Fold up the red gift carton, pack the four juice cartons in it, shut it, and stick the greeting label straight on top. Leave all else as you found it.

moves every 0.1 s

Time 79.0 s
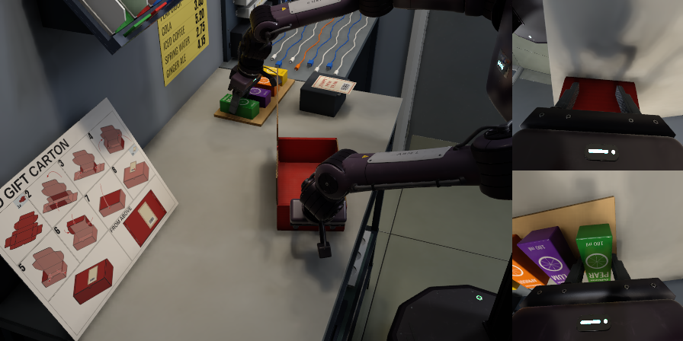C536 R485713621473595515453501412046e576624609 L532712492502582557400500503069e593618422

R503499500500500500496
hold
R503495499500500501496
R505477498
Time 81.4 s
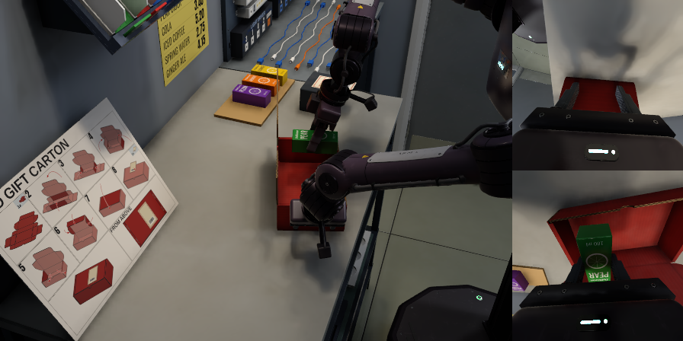C536 R532692540470595503492501400045e574606605 L532712492502582557400500503069e593617422

R497500448500494500500e487503453
R498500449e490504451
R498502450e494506452
R498513459e497512458
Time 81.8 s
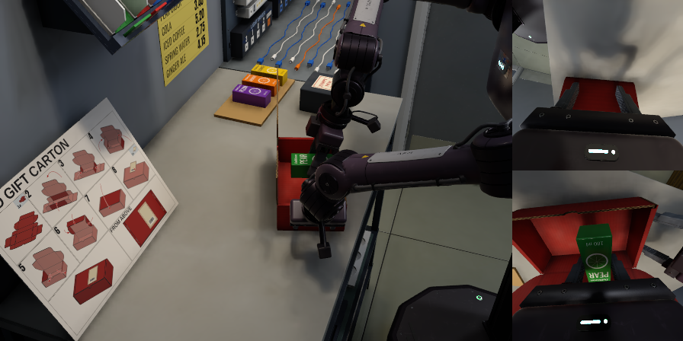C536 R531693516470595502497501400045e570608584 L532712492502582557400500502069e593617422

R499525471e499518467
R499528486499500501500e500520483
R498526498e500520494
R498524503e500516497 L501499502
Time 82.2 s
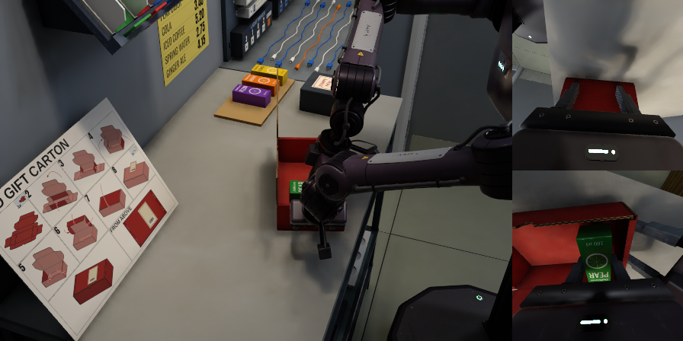C536 R530705508469595501497501400045e570616575 L532712492502582557400500502069e593617422

R500522502
R500518501
R501514501
R501508502
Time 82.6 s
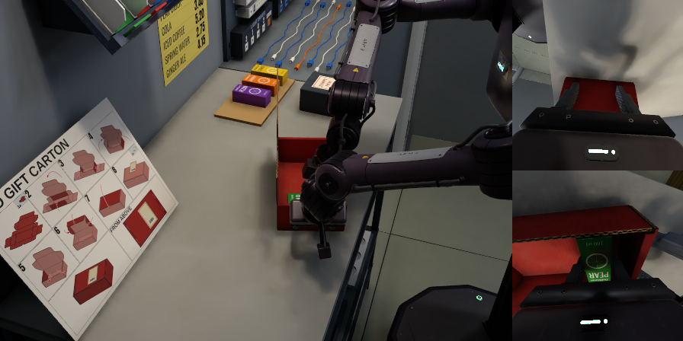C536 R529714508469595501497500400045e570621573 L532712492502582557400500503069e593617422

hold
hold
hold
hold
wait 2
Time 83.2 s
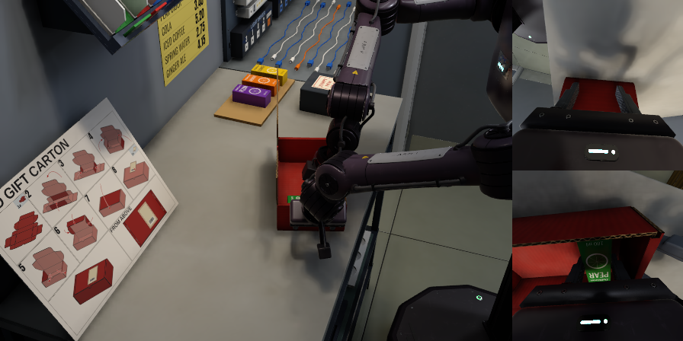C536 R529715508469595501497500400045e570621573 L532712492502582557400500502069e593618422

R501498502 L502499502
hold
R501498502
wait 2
R501499501500500500510
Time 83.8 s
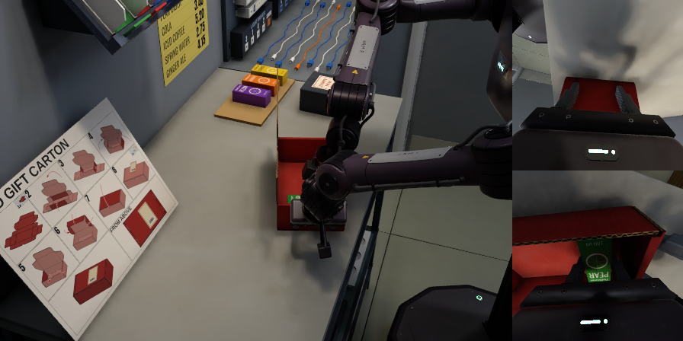C536 R529715508469595501497500400045e570621574 L532712492502582557400500503069e593618422

R501499501500500500506
hold
hold
R501491501
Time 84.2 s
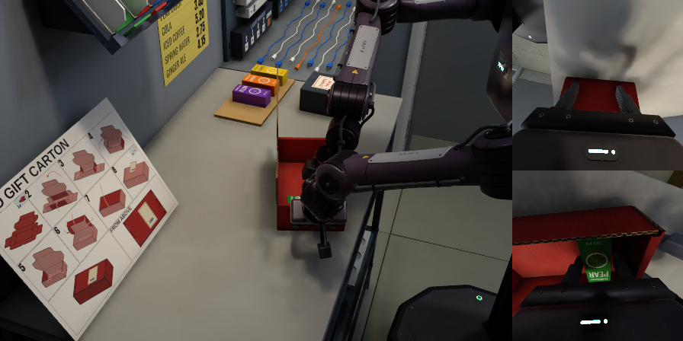C536 R529714508469595501497501400051e570621573 L532712492502582557400500502069e593618422

R501470501
R501454504500500500511
R501452512e500473514
R500462524
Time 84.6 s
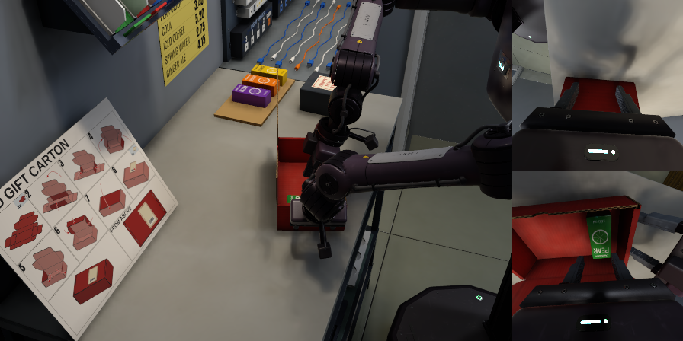C536 R529696512469595501497500400051e570612578 L532712492502582557400500503069e593617422

R499479539
R498493551
R497498555500502500500
R498498554500504500500e510498542
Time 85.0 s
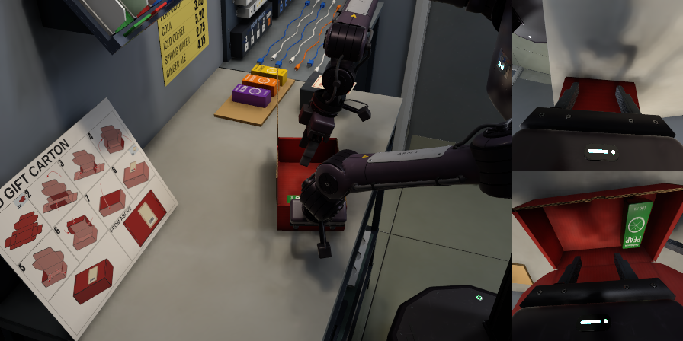C536 R527693534469595502495500400062e572609597 L532712493502582557400500502069e593617422

R499497553500505500500e513495540
R499497553500505500500
R498498554500506500500
R497498554500506500500
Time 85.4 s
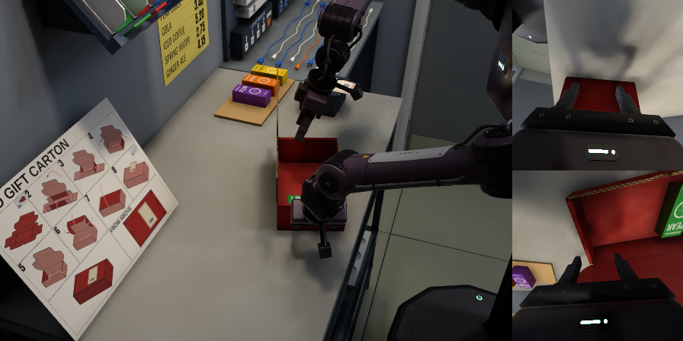C536 R526692558469595504487500401062e579608616 L532712492502582557400500502069e593617422

R497498554500505500500
R496498553501505500500e520500528
R493499552501506500500e519498523 L501499500
R489500552500506500500e517500519
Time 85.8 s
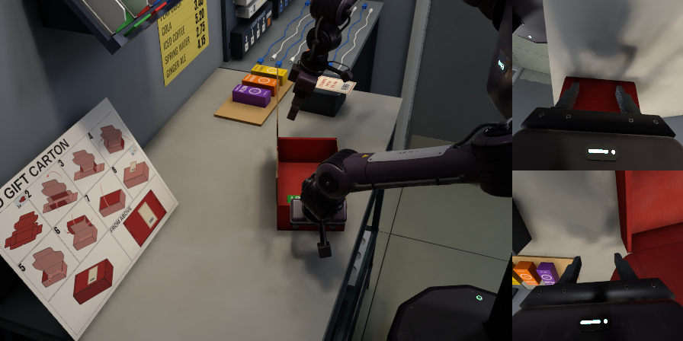C536 R523691581470595507479500402062e589608630 L532712492502582557400500503069e593617422

R486501551500505500500
R482501549500505500500
R479502548500506500500
R477502547500506500500
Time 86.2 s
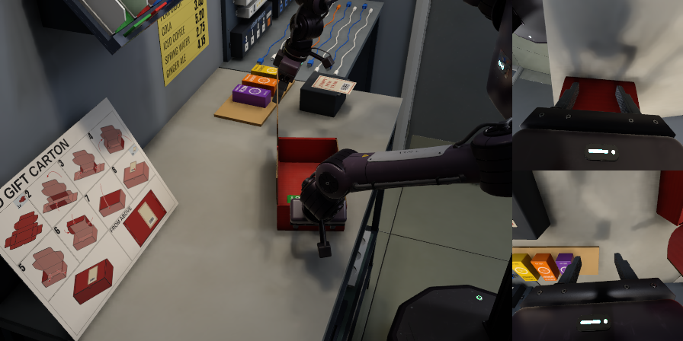C536 R514692604471595509470500404062e595610636 L532712493502582557400500503069e593617422

R476504546501505500500
R476505545501505500500e493501493
R476506545500504501500e489500490
R476507545500503501500
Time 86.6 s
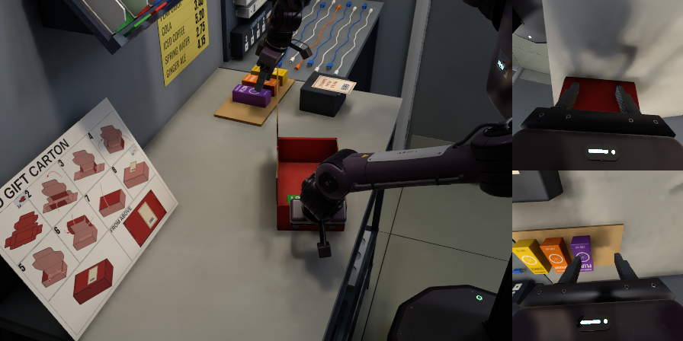C536 R502696625472595511464500407062e593610635 L532712493502582557400500503069e593617422

R477511543
R481511535
R491506518
hold
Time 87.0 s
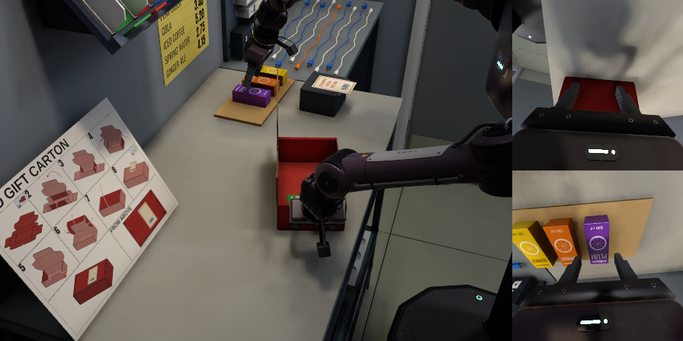C536 R495700637472595511463500407062e588614629 L532712493502582557400500503069e593617422

R502498498
hold
hold
hold
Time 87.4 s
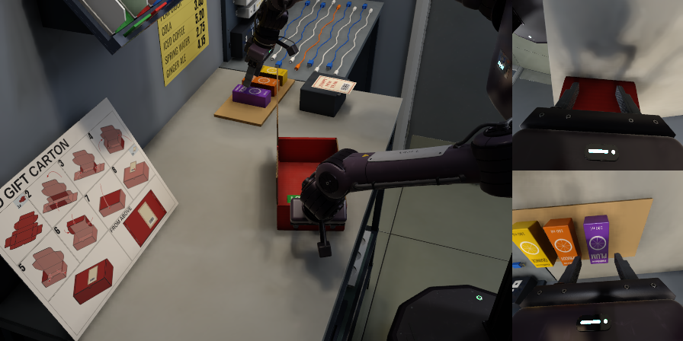C536 R495699637471595511463500407062e588614630 L532712493502582557400500502069e593617422

hold
R502499497
R503499497
R503499498
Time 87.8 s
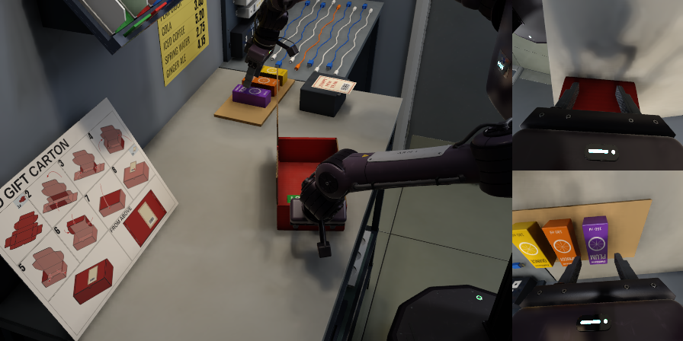C536 R496700636471595511463500407062e588614630 L532712493502582557400500503069e593617422

hold
R501499499
hold
R501506499
R501519499500501500500
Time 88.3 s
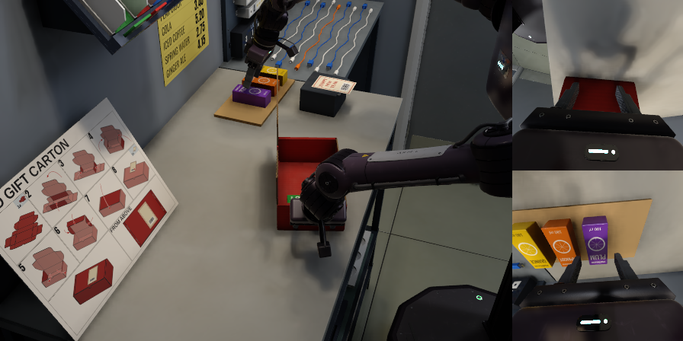C536 R495701636471595511463500407062e588614629 L532712493502582557400500502069e593617422

R501528499
R500529500
R500522500
hold
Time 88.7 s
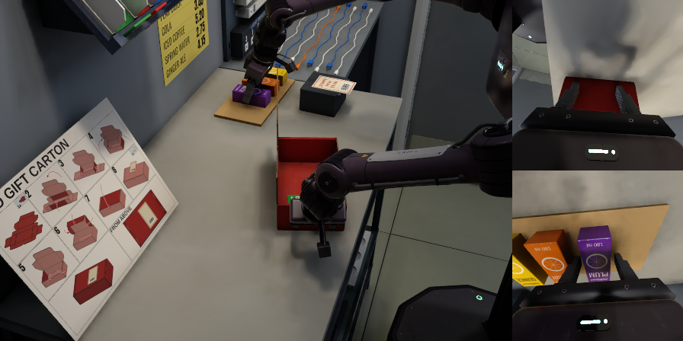C536 R495713636472595511463500407062e585621626 L532712493502582557400500502069e593617422

R502500499
hold
R503498499501500500496
R502498499
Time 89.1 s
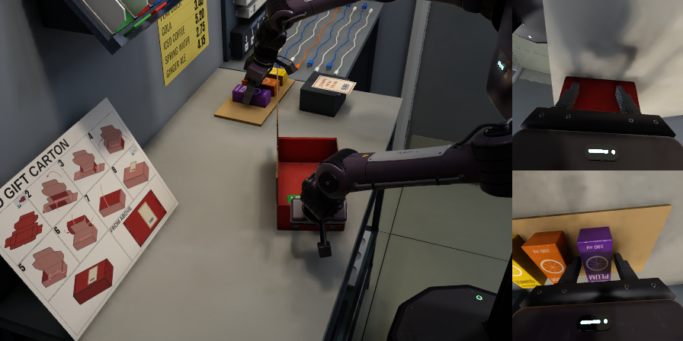C536 R495713636472595512463500407062e585621626 L532712493502582557400500502069e593617422

hold
hold
R502499499
R502499499500500500496
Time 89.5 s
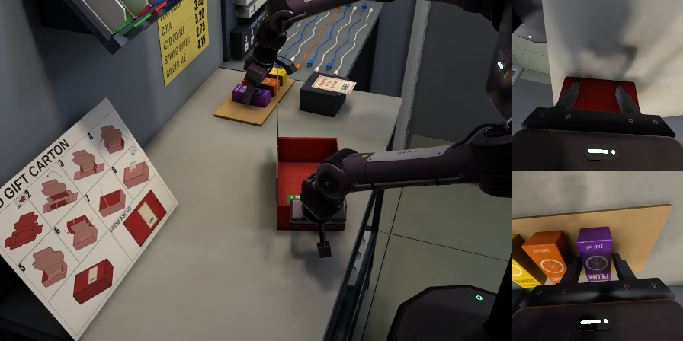C536 R495714636472595512463501407058e585621626 L532712493502582557400500503069e593617422

hold
R502499499500500500496
hold
R502498499500500500496
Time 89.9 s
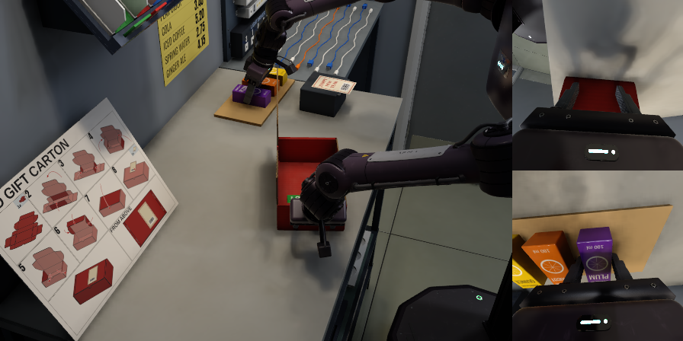C536 R495714636472595512463501407050e585621626 L532712493502582557400500503069e593617422

hold
R501498499500500501496
hold
R502499499500500500496
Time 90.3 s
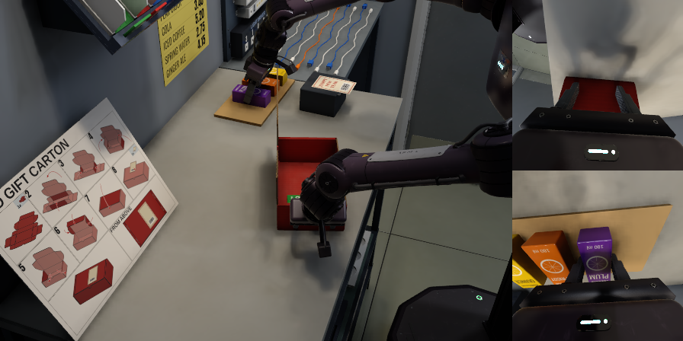C536 R495714636471595512463500407045e586621626 L532712493502582557400500503069e593617422

R503487498
R504465497e501482504
R510456488e508476511
R521463474
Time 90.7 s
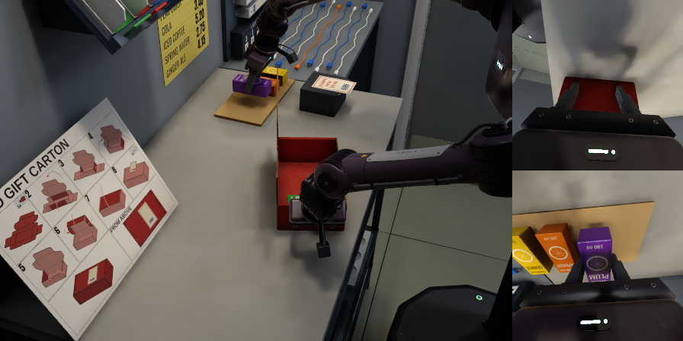C536 R496702634472595512463500407045e589614630 L532712493502582557400500503069e593617422

R529475464500499500500
R531485459500497500500
R531491457500495500500
R531494455500494499500e507495505
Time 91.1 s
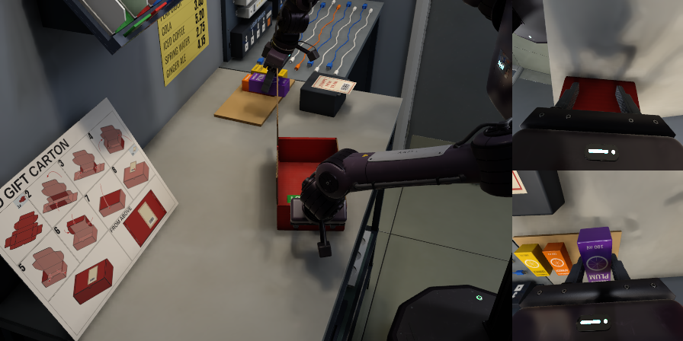C536 R509695617471595511467500406045e597611638 L532712493502582557400500503069e593617422

R531494455500494499500
R531494455500495500500
R530494455499495500500
R529494455500494500500
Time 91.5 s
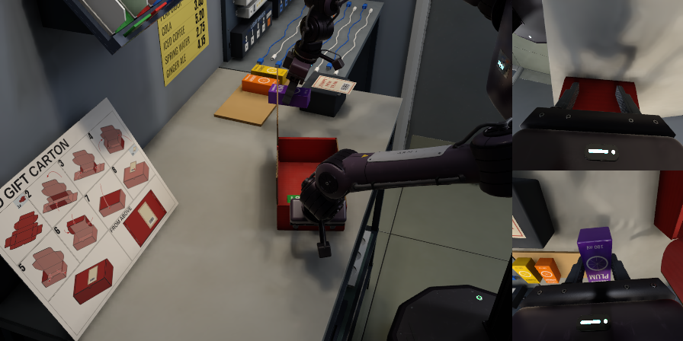C536 R523693597470595508475500403045e598610639 L532712493502582557400500503069e593617422

R527494453500494500500e487497489
R523495451500494499500e483495485
R517496449500494499500e478495479
R511498448500494500500e474496472
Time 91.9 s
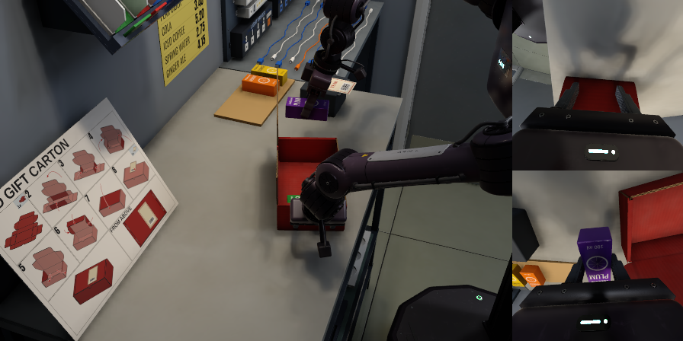C536 R532691576470595505484500401045e591608633 L532712493502582557400500503069e593617422

R505499448500494500500e473498468
R501500447500494500500e472499462
R498501447500494500500e474500460
R497502447499494500500e476501456
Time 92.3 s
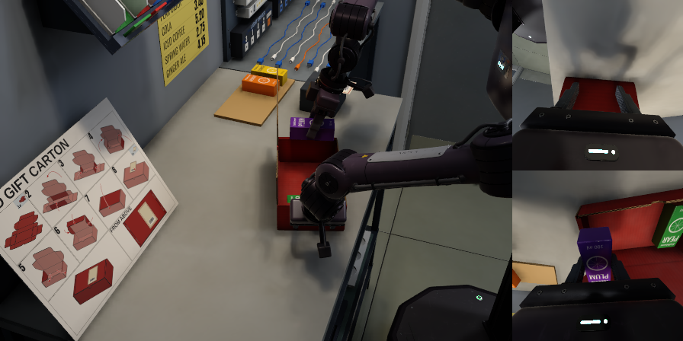C536 R533691552470595503493501400045e579607616 L532712492502582557400500502069e593617422

R497502447499495500500
R497502448
R497509454
R498522465500500501500
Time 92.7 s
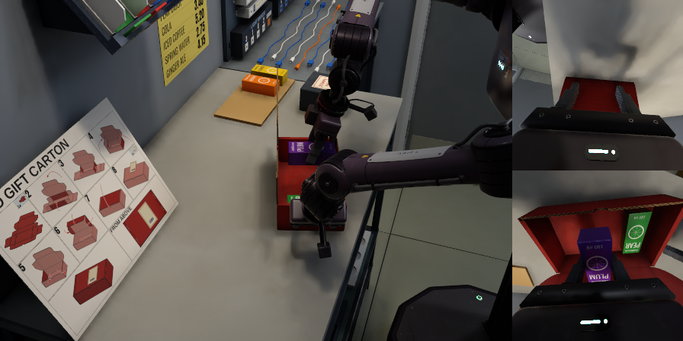C536 R531694529470595501497501400045e572609597 L532712492502582557400500502069e593617422

R498530479
R498530493e497514486
R499526500
R499523500
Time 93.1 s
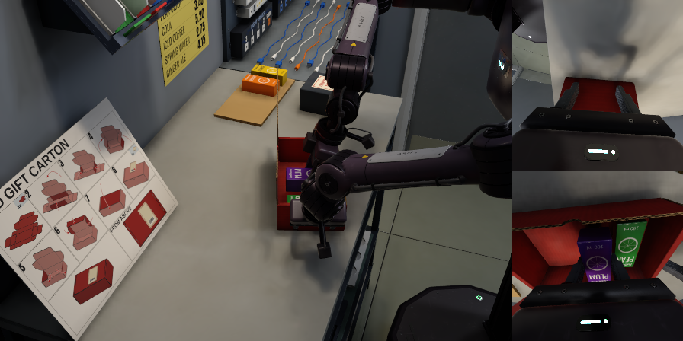C536 R530708523469595501497501400045e570616589 L532712492502582557400500502069e593617422

R500519496
R501515492
R501509492
R501503496
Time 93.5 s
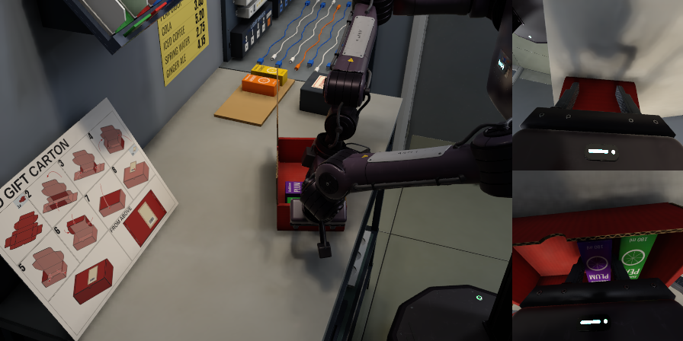C536 R529715520469595501497500400045e570620585 L532712492502582557400500502069e593617422

hold
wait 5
R501499501500500500510
R501499501500500500506
hold
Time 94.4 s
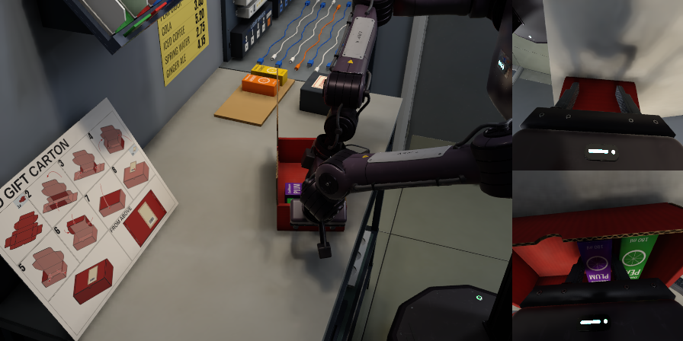C536 R529715520469595501497500400045e570620585 L532712492502582557400500503069e593617422

hold
hold
R502500501
R501496501
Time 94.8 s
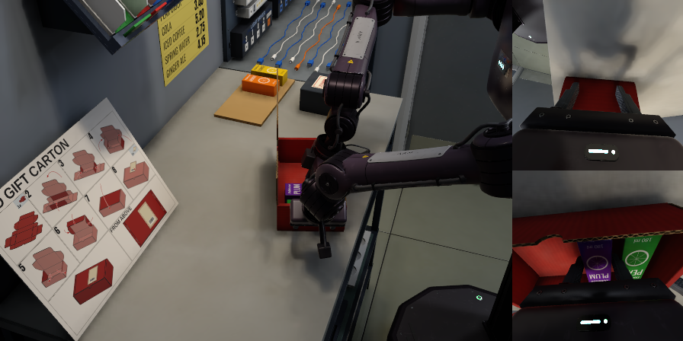C536 R529715520469595501497501400051e570621585 L532712492502582557400500503069e593617422

R501476501
R501456503500500500511e499477505
R501452510e501474511
R500458519e503478518
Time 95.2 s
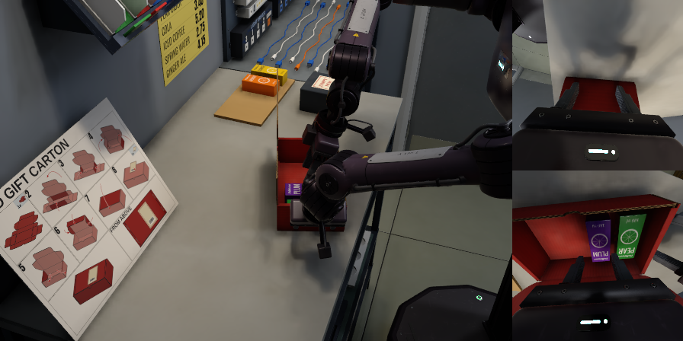C536 R529698522469595501498501400051e570612588 L532712492502582557400500503069e593617422

R498475535
R497490548
R497497555500502500500
R496497555500504500500e515497540
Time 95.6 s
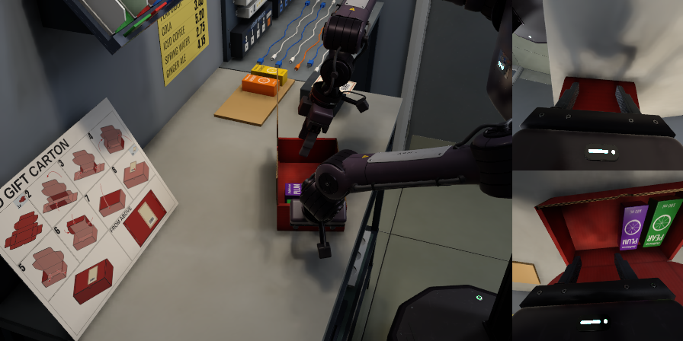C536 R527693543469595502495500400062e574609606 L532712492502582557400500502069e593617422

R497498554500505500500
R497498553500505500500
R496498554500506500500
R495498554500506500500e521500530
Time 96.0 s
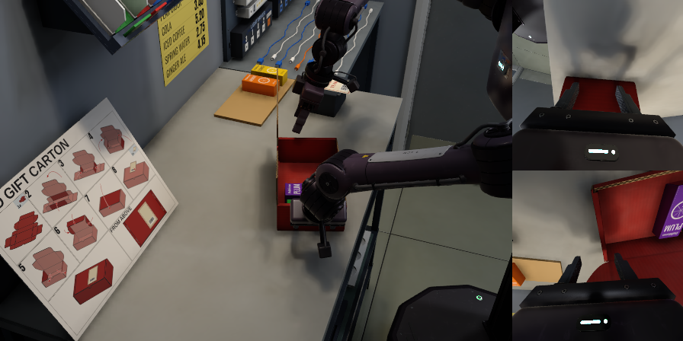C536 R525692567469595504487500401062e584609623 L532712492502582557400500502069e593617422

R493499553500506500500e520498525
R491500552501506500500
R489501551501505500500
R486502551500505500500
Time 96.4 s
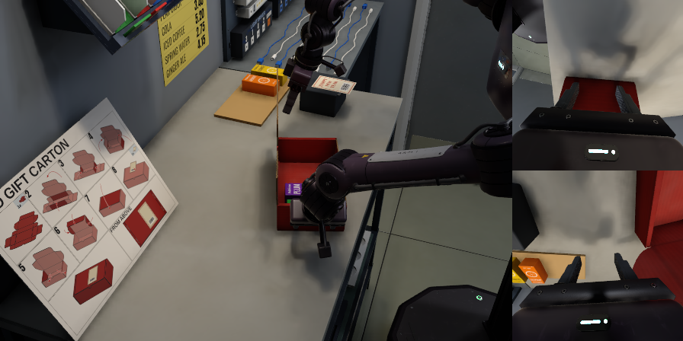C536 R520692591470595507479500402062e593609634 L532712492502582557400500502069e593617422

R486502552500506500500
R486502551500506500500
R486503551500506500500e505500504
R487503551500506501500
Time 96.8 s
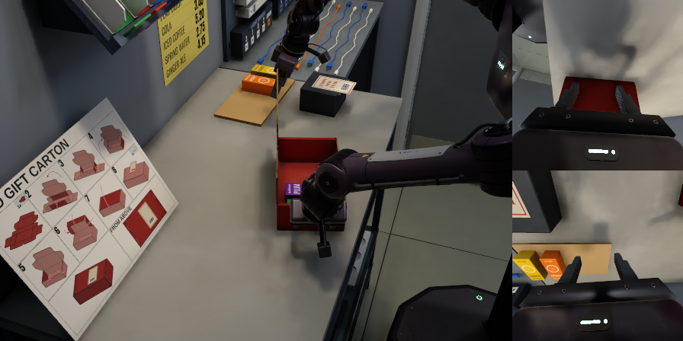C536 R514694611471595509471500404062e598610639 L532712493502582557400500502069e593617422

R487502551501506501500
R487504550501505500500
R487504550500505500500
R487504550500504500500e490502492
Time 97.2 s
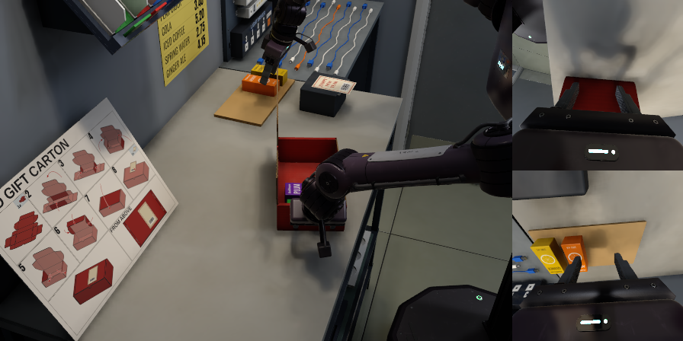C536 R507696637472595511462500407062e599612639 L532712493502582557400500502069e593617422

R487507548e486504489
R488509544501501501500e484507487
R494507526
R499501508
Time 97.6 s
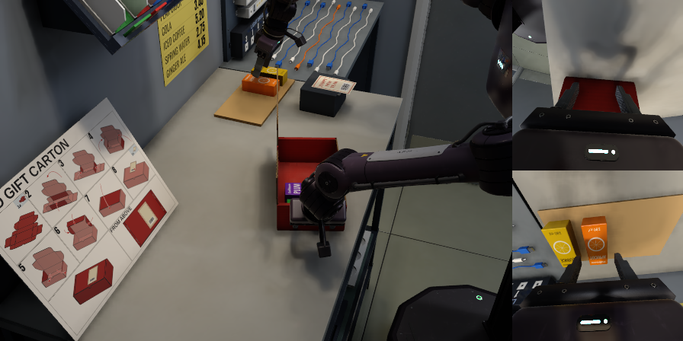C536 R502700652472595512461500408062e594614636 L532712493502582557400500502069e593617422

R502498499
hold
R502501498
R501512499
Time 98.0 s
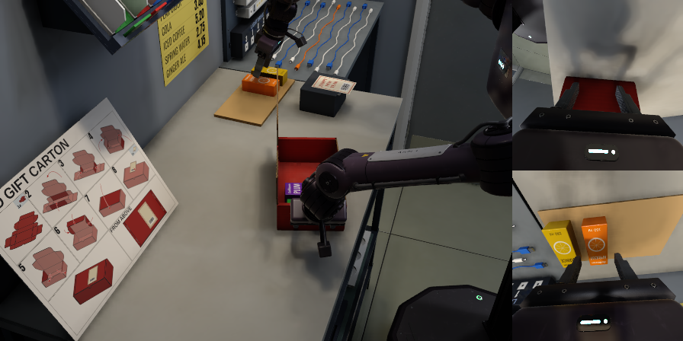C536 R502701653472595512461500408062e594614636 L532712493502582557400500502069e593617422

R500524500
R501529500500499500500
R501527500
R501515500
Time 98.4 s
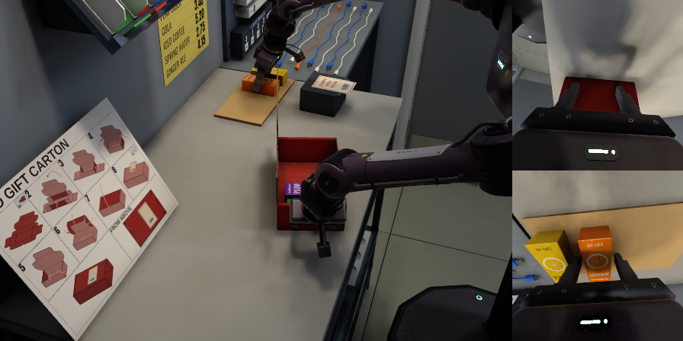C536 R502713653472595512462500408062e592620633 L532712493502582557400500502069e593617422

R502503499
hold
R502498499500500500496
hold
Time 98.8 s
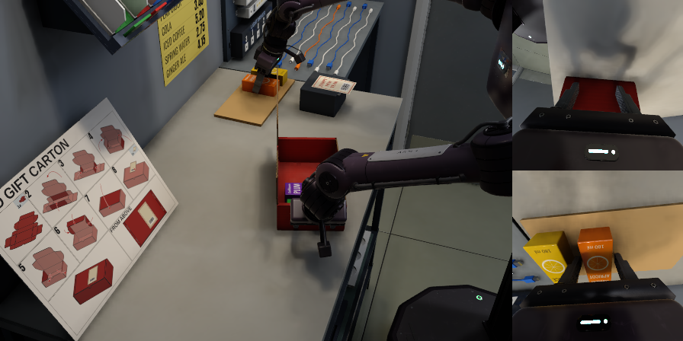C536 R502713653472595512462500408062e592620633 L532712493502582557400500502069e593617422

hold
hold
R502498498500500500496
hold
